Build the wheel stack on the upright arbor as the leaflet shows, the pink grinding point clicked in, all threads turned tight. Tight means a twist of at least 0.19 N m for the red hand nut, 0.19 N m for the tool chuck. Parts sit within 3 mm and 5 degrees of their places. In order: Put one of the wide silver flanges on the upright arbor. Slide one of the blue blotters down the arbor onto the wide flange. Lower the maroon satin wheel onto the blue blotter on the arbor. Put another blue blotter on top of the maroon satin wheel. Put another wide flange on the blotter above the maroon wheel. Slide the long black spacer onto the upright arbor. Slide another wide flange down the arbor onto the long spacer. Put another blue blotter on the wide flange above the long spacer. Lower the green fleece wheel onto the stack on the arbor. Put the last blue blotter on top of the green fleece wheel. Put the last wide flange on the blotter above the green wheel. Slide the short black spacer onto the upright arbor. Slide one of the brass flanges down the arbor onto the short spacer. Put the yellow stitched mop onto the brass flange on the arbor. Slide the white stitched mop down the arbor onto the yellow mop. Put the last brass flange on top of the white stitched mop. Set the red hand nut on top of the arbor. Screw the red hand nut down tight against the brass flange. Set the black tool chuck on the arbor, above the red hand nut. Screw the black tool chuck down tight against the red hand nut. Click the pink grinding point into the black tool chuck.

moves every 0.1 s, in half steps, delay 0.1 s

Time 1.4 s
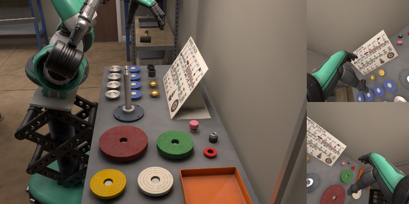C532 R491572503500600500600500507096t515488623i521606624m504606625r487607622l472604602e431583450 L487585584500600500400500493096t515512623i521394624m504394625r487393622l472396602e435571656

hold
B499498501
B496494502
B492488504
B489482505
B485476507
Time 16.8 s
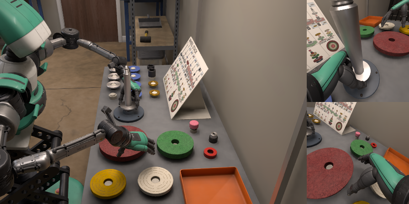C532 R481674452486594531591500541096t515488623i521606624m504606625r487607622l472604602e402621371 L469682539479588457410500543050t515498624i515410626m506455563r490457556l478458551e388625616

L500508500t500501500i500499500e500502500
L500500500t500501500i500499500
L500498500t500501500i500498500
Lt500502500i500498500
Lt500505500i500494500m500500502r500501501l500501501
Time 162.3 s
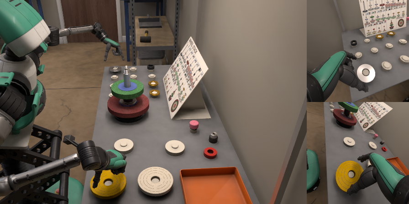C532 R460674422486598510558500582096t515488623i523605625m506606625r490540566l479539560e377637371 L438675663504587452400500492068t515509624i515396624m507456574r490460566l478461560e359624623

hold
hold
L503516492
L506536486
L505546479
L504546478
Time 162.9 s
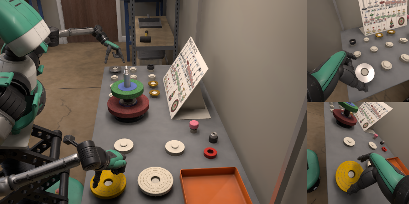C532 R460674422486598510558500582096t515488623i523605625m506606625r490540566l479539560e377637371 L439681660504587452400500492068t515509624i515396624m507456574r490460566l478461560e359625623

L502542479
L503534483
L502518490
hold
hold
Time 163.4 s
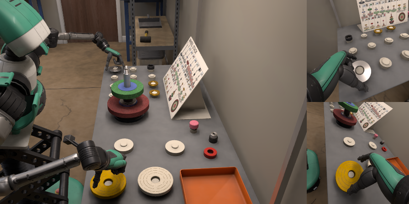C532 R460674422486598510558500582096t515488623i523605625m506606625r490540566l479539560e377637371 L440688656504587452400500492068t515509624i515397624m507456574r490460566l478461560e357626623

hold
Lt500493501i500509501
Lt500487501i500515501
Lt500487500i500514500
Lt500490500i500510500
Lt500498501i500504501l501500499
Lt501489502i501513502m500500497r500500498l501499498
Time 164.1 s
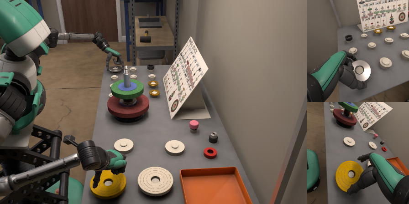C532 R460674422486598510558500582096t515488623i523605625m506606625r490540566l479539560e377637371 L440688656504587452400500492052t515500624i515409625m507456574r490460566l478461560e357626623

Lt502478501i502522500r500500497l501500497
Lt501477500i501522499m500500497r500500497l501500497
Lt501477500i501522499m500500497r500500497
Lm500500497r500500497l500500497
Lm500500497r500500497
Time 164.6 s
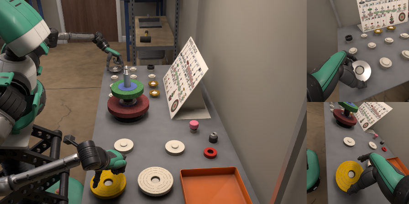C532 R460674422486598510558500582096t515488623i523605625m506606625r490540566l479539560e377637371 L440688656504587452400500492051t515499625i515410626m507456569r490460561l479461556e357626623

Lm500500497r500500497l500500498
Lm500500497r500499497l500499498
hold
Lm500500497l500499498
L500492500m500499498r499499498
L500478500
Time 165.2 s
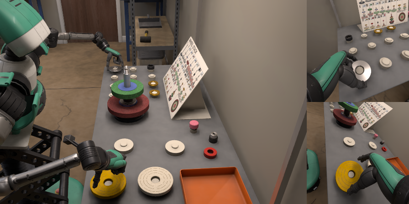C532 R460674422486598510558500582096t515488623i523605625m506606625r490540566l479539560e377637371 L440688656504587452400500492051t515499625i515410626m507456565r490459558l479460552e357626623

L500456500
L499434498500502500500m500499499r500498499l500499499
L502420490
L505414475500504500500
L511420452500506500500
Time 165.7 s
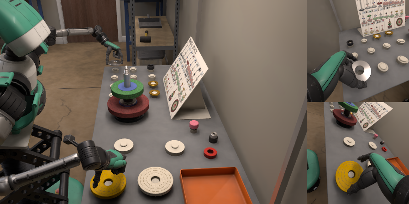C532 R460674422486598510558500582096t515488623i523605625m506606625r490540566l479539560e377637371 L440675656504587452400500492052t515499625i515410626m507455563r490457556l478459551e354622623

L518430430500510500500
L523442414500514500500
L524452407498514501500
L524458402498514501500
L526460401499514498500
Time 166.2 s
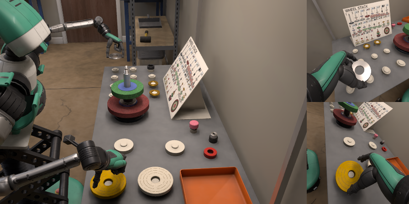C532 R460674422486598510558500582096t515488623i523605625m506606625r490540566l479539560e377637371 L444659637499588452400500501052t515499625i515411626m507455562r490457556l478459551e348619622

L526460401499512498500
L526462401498512501500
L526462401498512501500
L526462401500512500500
L526460401499512498500
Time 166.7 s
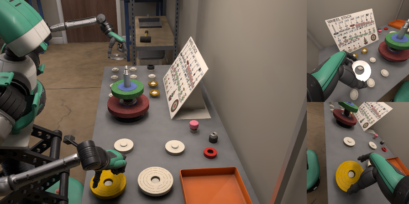C532 R460674422486598510558500582096t515488623i523605625m506606625r490540566l479539560e377637371 L452648609493588452401500514052t515499625i515411626m507455562r490457556l478459551e350618623

L523462400499512498500
L526462401500512500500e540498504
L526462401498512501500
L526460401498512501500
L525464400500512500500
